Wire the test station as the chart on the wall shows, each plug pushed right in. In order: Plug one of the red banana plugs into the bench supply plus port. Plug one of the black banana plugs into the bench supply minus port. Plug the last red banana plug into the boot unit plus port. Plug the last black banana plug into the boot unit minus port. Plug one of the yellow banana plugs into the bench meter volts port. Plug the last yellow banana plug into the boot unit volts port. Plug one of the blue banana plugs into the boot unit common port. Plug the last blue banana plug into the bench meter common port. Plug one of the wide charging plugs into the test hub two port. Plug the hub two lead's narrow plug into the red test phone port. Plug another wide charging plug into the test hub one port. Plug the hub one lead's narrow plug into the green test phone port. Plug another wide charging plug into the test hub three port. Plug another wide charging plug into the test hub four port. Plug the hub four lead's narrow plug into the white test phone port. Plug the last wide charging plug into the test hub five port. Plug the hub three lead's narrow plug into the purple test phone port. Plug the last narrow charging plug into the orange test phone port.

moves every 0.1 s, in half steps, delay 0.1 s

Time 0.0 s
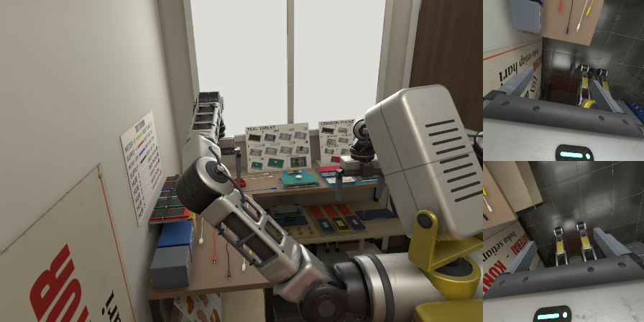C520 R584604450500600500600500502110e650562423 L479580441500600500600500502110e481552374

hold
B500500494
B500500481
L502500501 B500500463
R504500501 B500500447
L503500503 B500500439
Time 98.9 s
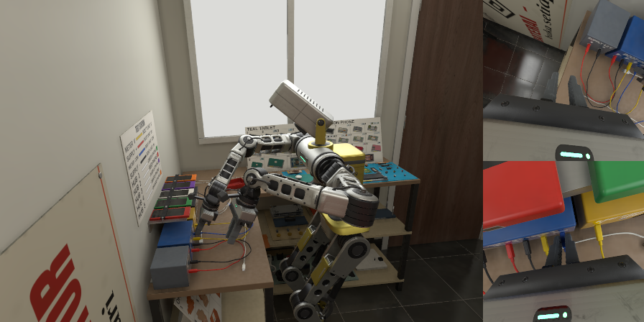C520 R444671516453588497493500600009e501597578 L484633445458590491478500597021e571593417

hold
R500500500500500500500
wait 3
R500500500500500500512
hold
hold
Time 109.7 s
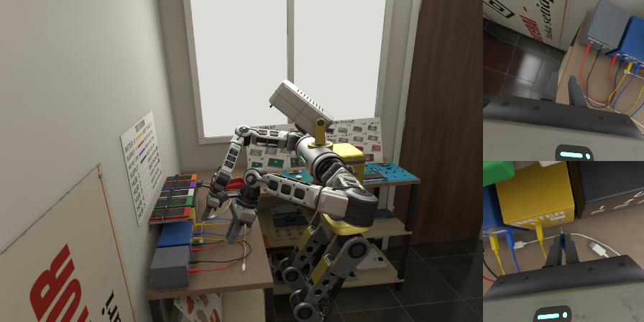C520 R448671544452588496492500600009e498593607 L484633445458590491478500597021e571593417

R487498500
R481500499
R477500499
R473500500
R470500498
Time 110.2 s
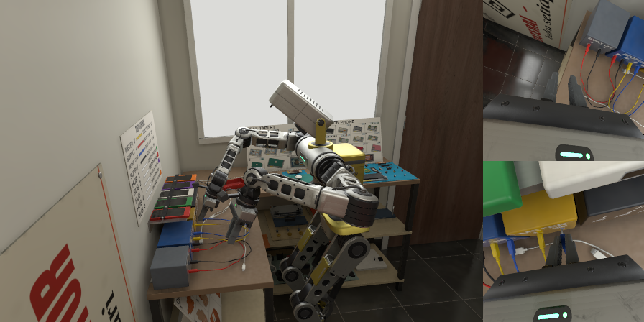C520 R444671543453588497492500600009e498595605 L484633445458590491478500597021e571593417

R475502499
R481502499
R494500500
R502500501
hold
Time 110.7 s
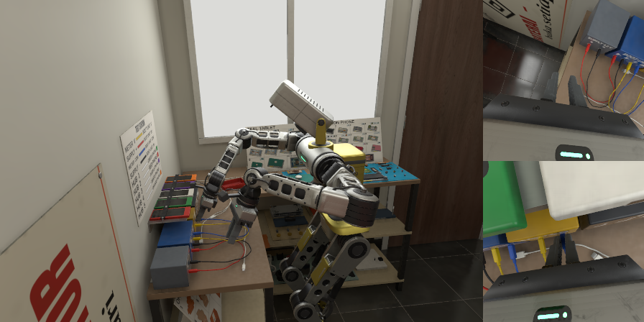C520 R442671543453588497492499600009e498596604 L484633445458590491478500597021e571593417

R502500501
hold
hold
R502500501500502500512
hold
hold
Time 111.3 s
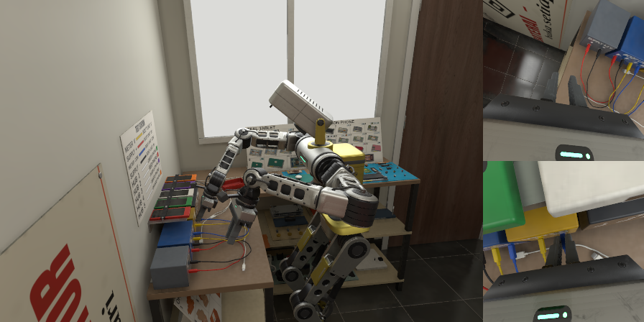C520 R442671543452588496492500600009e498596605 L484633445458590491478500597021e571593417

hold
R508490500
R521474500
R529466508499492498500
R530470518499482498500e510470541
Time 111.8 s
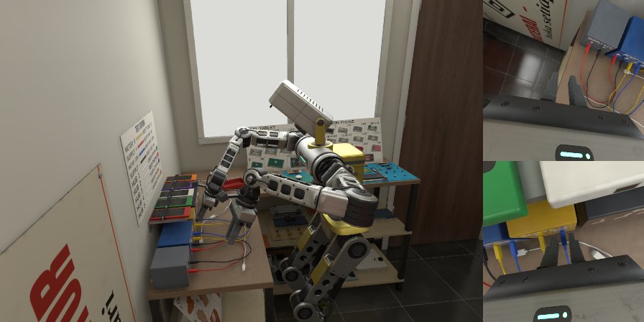C520 R444669544452588497493500600021e498594606 L484633445458590491478500597021e571593417

R527482528501472496500e513474550
R521494529502466493500
R515502531502464493503
R514504533501464496500
R516504533501464496500
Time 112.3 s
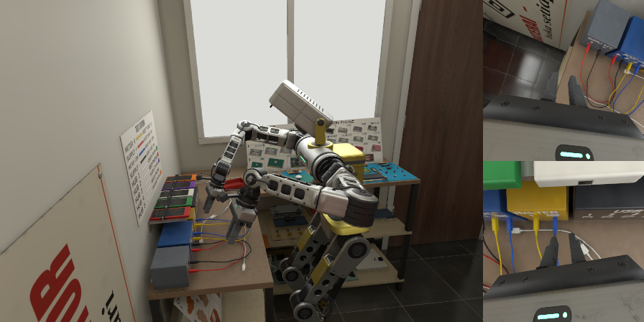C520 R450665550458590486468500595024e501589619 L484633445458590491478500597021e571593417

R516502533503464495500
R516506533503466495500
R516512533503466495500
R514522527503470495500
R509534516503480497500e503512512
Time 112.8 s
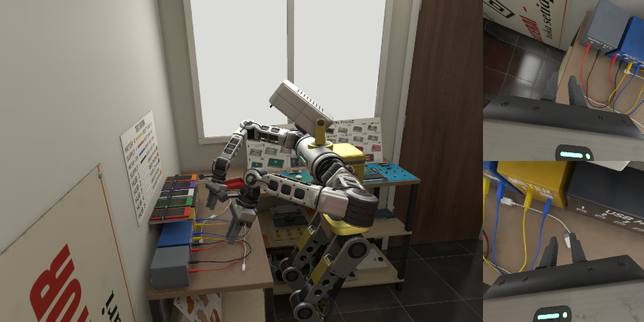C520 R455666559468591475439500579024e506592632 L484633445458590491478500597021e571593417

R504532507
R501518502500498500500
hold
R501500502500500500500
hold
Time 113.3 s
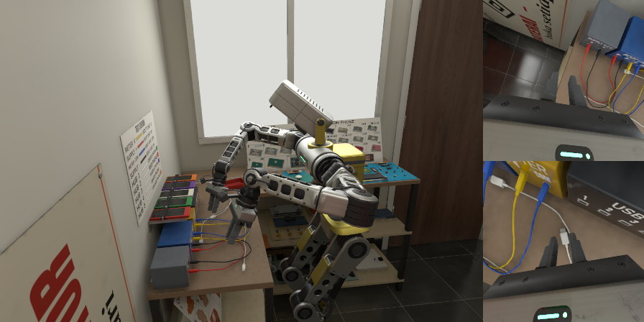C520 R456672562471592473432500573024e506594634 L484633445458590491478500597021e571593417

R500508500500498500500
R498522501500494500500
R500532500500494500500
R500532500
R500524500
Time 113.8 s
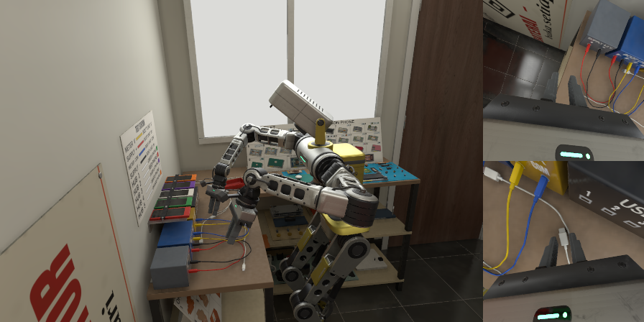C520 R456677562472592472430500571024e505596633 L484633445458590491478500597021e571593417

R500512500
hold
hold
R500500500500500500476
hold
hold
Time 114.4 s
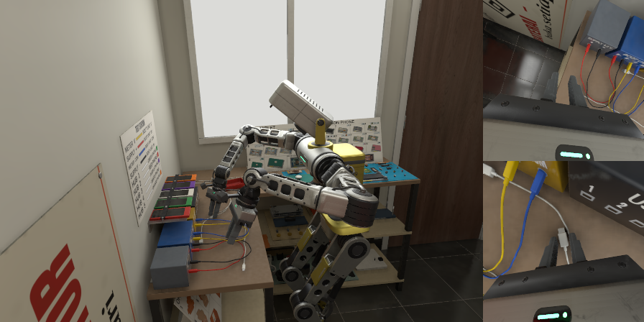C520 R456679562472592473430500571018e505598633 L484633445458590491478500597021e571593417

hold
hold
hold
R514498513
R526490526
R522462525500502500500
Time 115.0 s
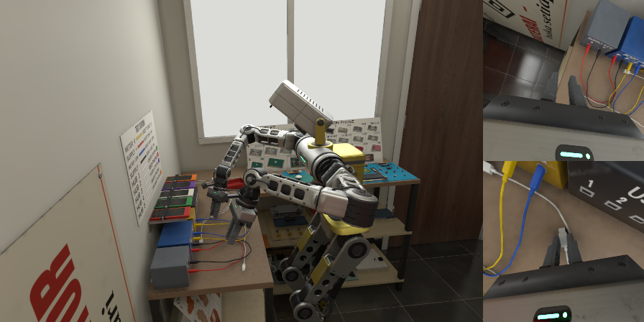C520 R458679563472592473430500571015e505598634 L484633445458590491478500597021e571593417

R511440518500506500500e519462522
R499446511502518499500
R488468510501530498500
R483488507499534498500
R482496509500534500500
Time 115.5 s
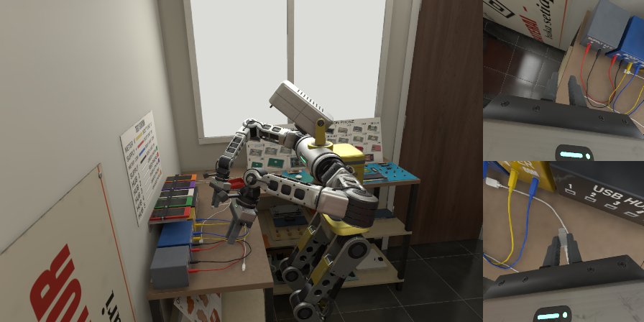C520 R458668568469592478442500582015e509591638 L484633445458590491478500597021e571594417

R482500509501536502500
R482500509501536502500
R484500509500536500500
R484500509500534500500
R478502509500534500500e489494476
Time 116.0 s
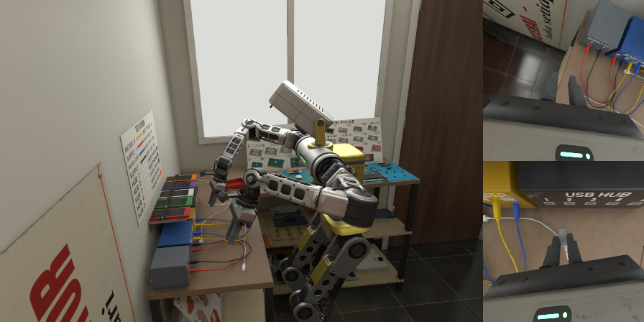C520 R454668570463592489472500596015e507590635 L484633445458590491478500597021e571594417

R469506509500532500500
R464512504500522500500
R463518501500512500500
R475512499
hold
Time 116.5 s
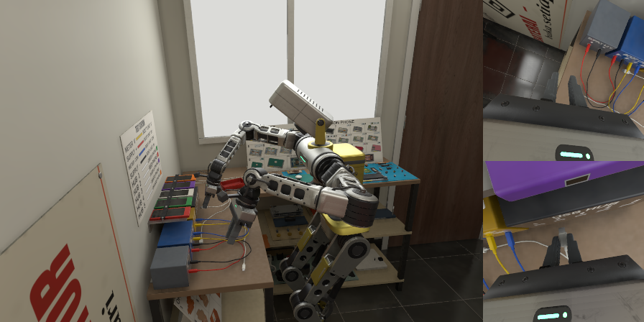C520 R445671571462592497492500600015e504592629 L484633445458590491478500597021e571593417

R500500500501500502500
hold
hold
R494500500
R487500500
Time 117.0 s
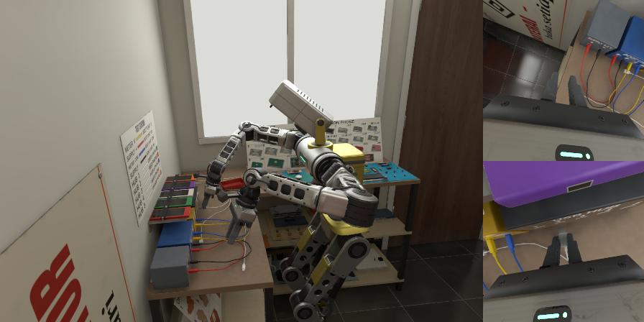C520 R445671571461592497492500600015e504592628 L484633445458590491478500597021e571593417

R487502500499500498500
R487500498
R485498498
R481500499
R477500499
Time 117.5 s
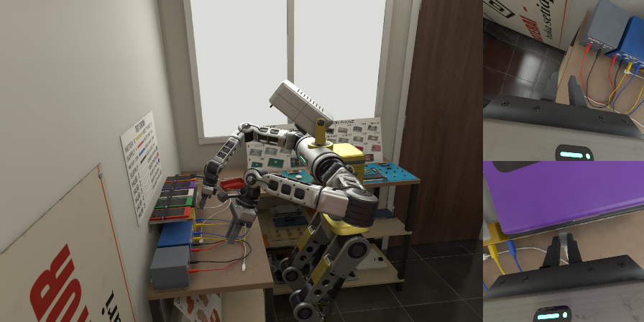C520 R442671571462593497492500600015e503593626 L484633445458590491478500597021e571593417

R473500500
R475500499
R484500501
R492500500
R501500502
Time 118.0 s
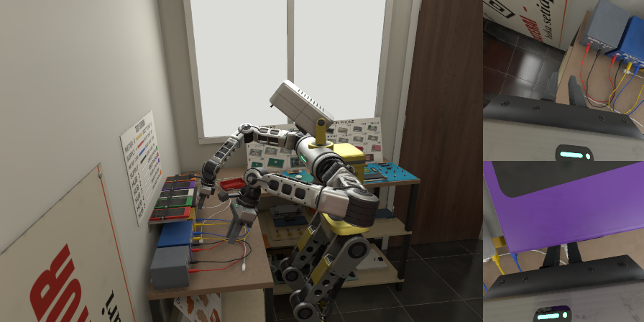C520 R440671571464593497492500600015e502594625 L484633445458590491478500597021e571593417

hold
hold
hold
R500500500501500502512
hold
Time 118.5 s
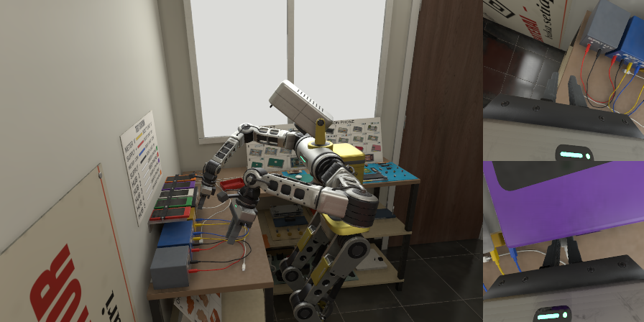C520 R440671571462592497492500600015e502594626 L484633445458590491478500597021e571593417

hold
hold
R509490502
R521472502e510472512
R527462521500508500500
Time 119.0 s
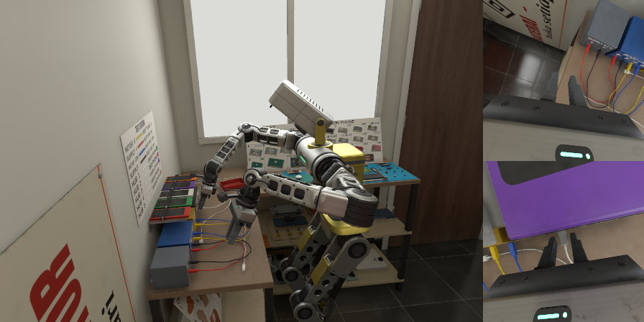C520 R441669571461592497492500600027e503594626 L484633445458590491478500597021e571593417

R522466554500518500497
R514478583500528500500
R506490598501534502500
R499496604501536504500e531494549
R498496607501538502500
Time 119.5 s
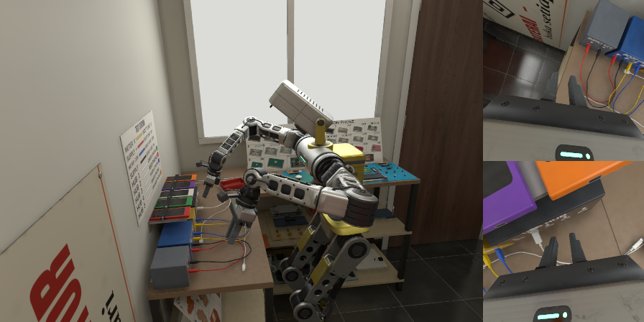C520 R445663590460591506514500599024e509588638 L484633445458590491478500597021e571593417

R500496606501538502500
R499496604501538502500e533520549
R499498604502536501497
R498498607503536503500
R500498606503538503500
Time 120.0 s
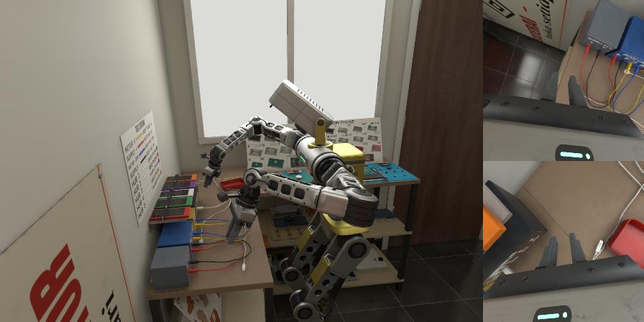C520 R445662618463591520547500588021e518591650 L484633445458590491478500597021e571593417

R500496606503538503500
R499496604502536501500e520504519
R499498604502536501500e517500514
R501498604502536501500e515518516
R501496604503536503500e513520515
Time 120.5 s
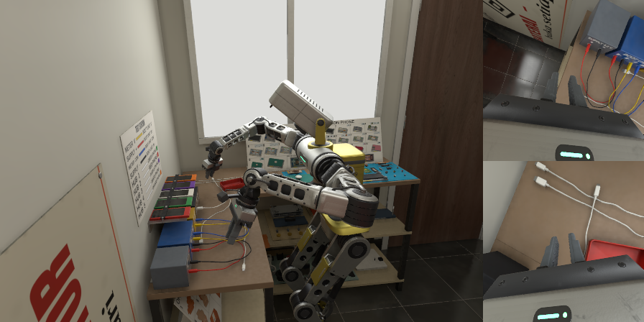C520 R445661646470589533574500567021e524593657 L484633445458590491478500597021e571593417

R502498606502538501500
R500496606502538501500
R500508598502534501500
R501528587504530501500
R500546563504522501500
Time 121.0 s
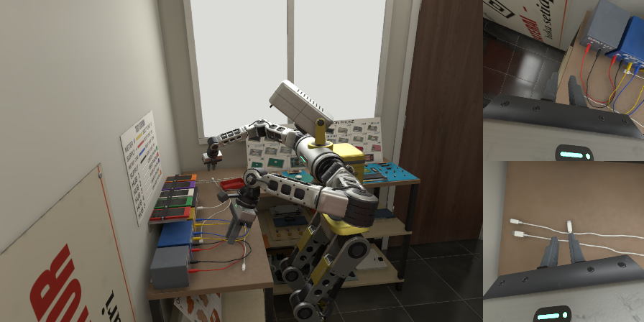C520 R445662674482588543592500539021e525597659 L484633445458590491478500597021e571593417

R501552531502512501500
R500540506
R500518500
hold
hold
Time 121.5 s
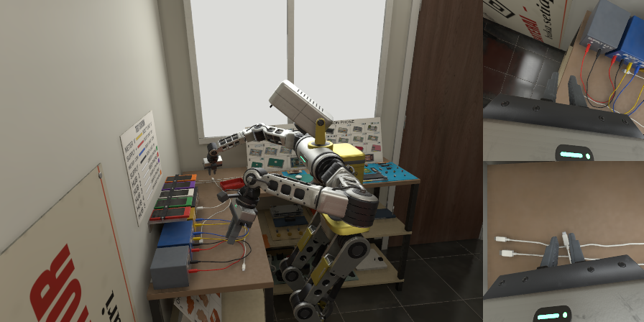C520 R445671680485588546595500532021e522602656 L484633445458590491478500597021e571593417

R502518499500496500500e500502500
R502534501500494500500e500508500
R502540499e497512497
R500534500500498500500e496510495
R500520500
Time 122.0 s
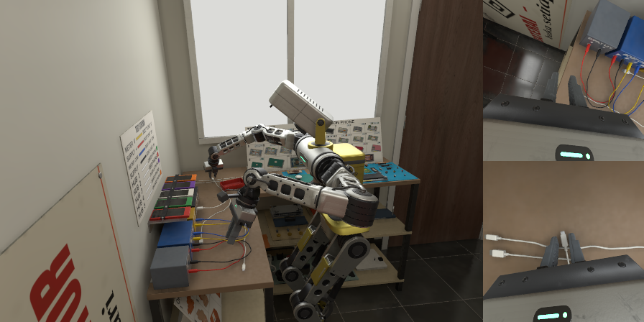C520 R446678680484588545594500534021e522603656 L484633445458590491478500597021e571593417

hold
hold
R500500500500500500479
hold
hold
hold
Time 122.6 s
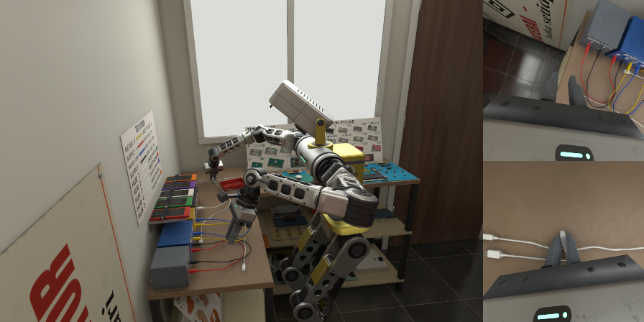C520 R445680680484588545594500535011e521604656 L484633445458590491478500597021e571593417

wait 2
R501476498
R501450496500498500500
R503426480498494501500
R508416462500492500500
R510414443500488500500
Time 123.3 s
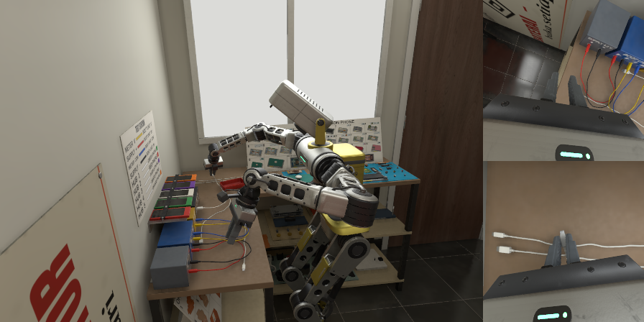C520 R446670678483588545593500537011e524601658 L484633445458590491478500597021e571593417

R513420430500484500500e520464511
R514424425500482500500
R513426423499482498500
R513426423499482498500
R512426421499482498500
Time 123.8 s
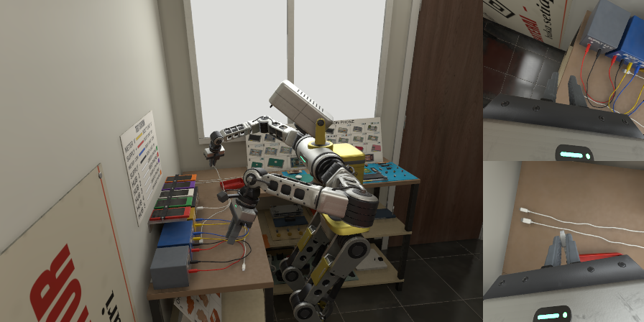C520 R449649661476588542587500550011e530592661 L484633445458590491478500597021e571593417

R512426421500482500500
R513430417500482500500e494466485
R512436413499482498500e490462480
R512440411499480498500
R510448407500478500500
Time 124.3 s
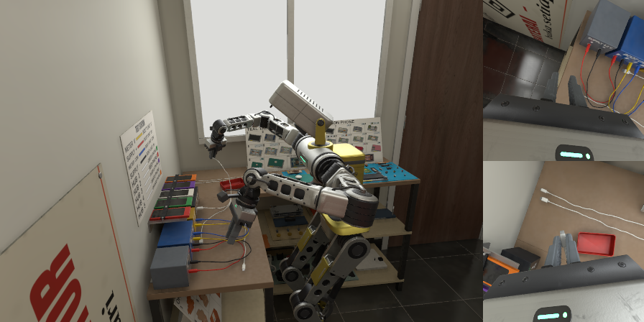C520 R453629639469588537577500564011e529584658 L484633445458590491478500597021e571594417

R511454403500478500500
R510462399500478500500e475468464
R509470395499478498500e474468460
R508480393498476499500e473472456
R508490393498476501500
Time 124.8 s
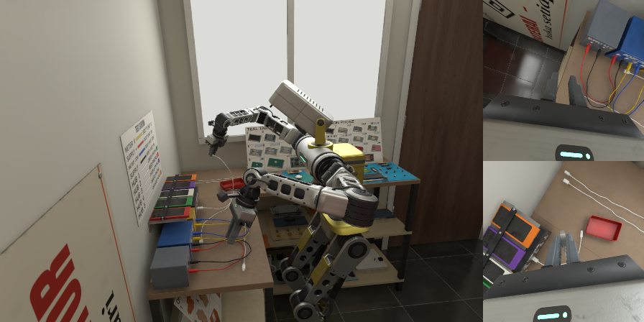C520 R456618612463588530562499578011e523576650 L484633445458590491478500597021e571593417

R508498391500476500500
R506506392500476500500
R504514393500476500500e466488441
R504520393498476501500e467492439
R505526394498478501500e466500435
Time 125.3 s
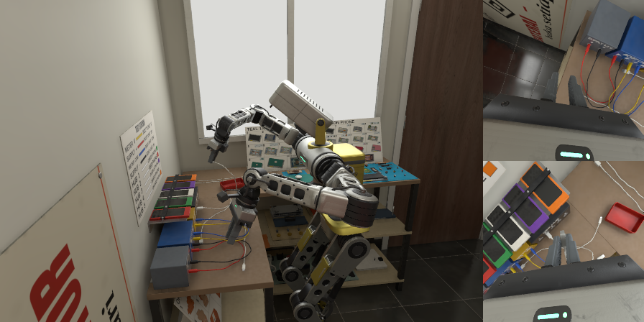C520 R458618583457588521544499590011e515572635 L484633445458590491478500597021e571593417

R503532395500478500500e468504434
R501534398500478500500e469508430
R501534398500478500500e473512431
R503536397498476501500e477514428
R503536395498476501500
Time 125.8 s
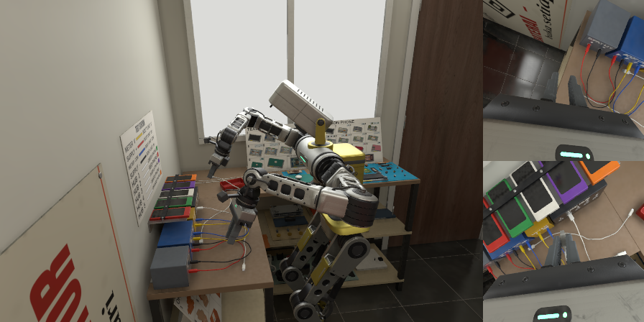C520 R458626555454588512525499597011e506573617 L484633445458590491478500597021e571593417

R503536397500478500500
R503534397500478500500
R499534398498478501500e492524421
R494534402498478501500e496524422
R479532413498482501500
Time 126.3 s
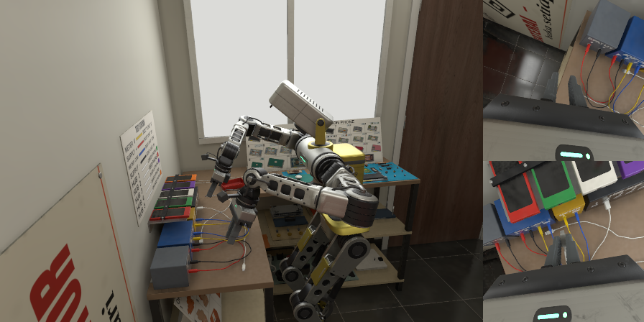C520 R459635527453588502504500600011e502579596 L484633445458590491478500597021e571593417

R463526430499484502500
R452518458
R453510481500496500500
R469504494
R489500499
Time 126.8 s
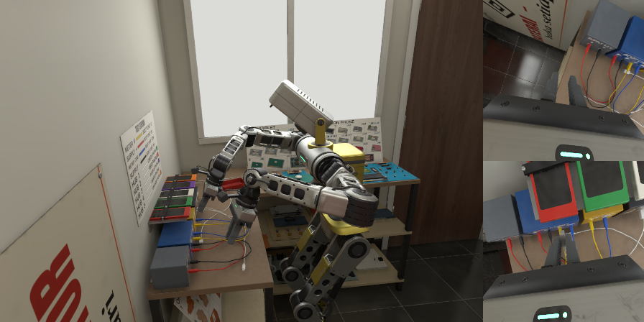C520 R450642511453588497493500600011e502587580 L484633445458590491478500597021e571593417

hold
R499498502
hold
hold
R494500500
R487500500
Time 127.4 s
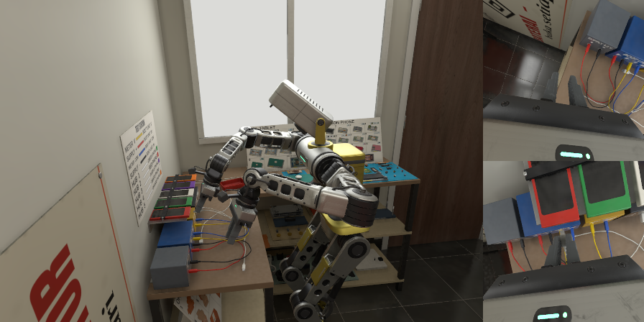C520 R449642511453588497492500600011e502588580 L484633445458590491478500597021e571593417

R485500498
R485500498
R485500498
R485500498499500502500
R479500500
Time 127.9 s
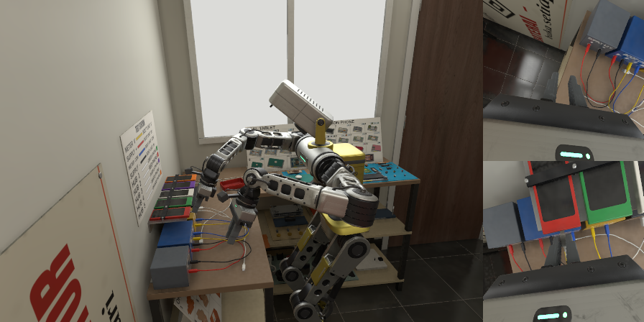C520 R445642511453588497492500600011e503589578 L484633445458590491478500597021e571593417

R475500501
R477500500
hold
R494500502
R501500502
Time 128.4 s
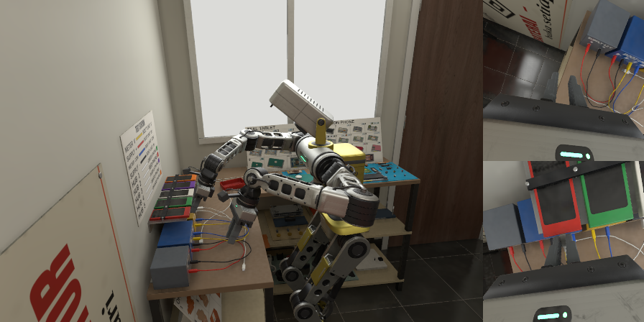C520 R444642511454589496492500600011e503590576 L484633445458590491478500597021e571593417

R502500501
hold
hold
R502500501502500499512
hold
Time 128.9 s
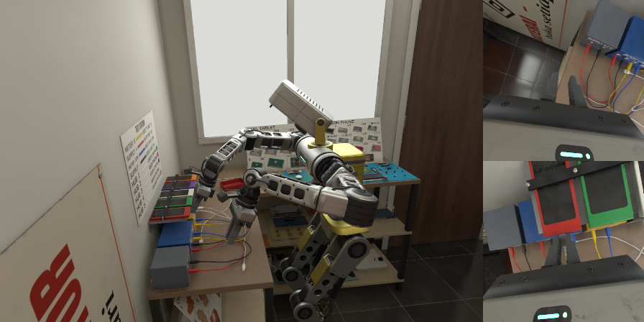C520 R444642511452587496492500600011e502590578 L484633445458590491478500597021e571593417

hold
hold
R502496499
R515480502
R527466507499498498497e502470520
R531472526499486498500e494468552
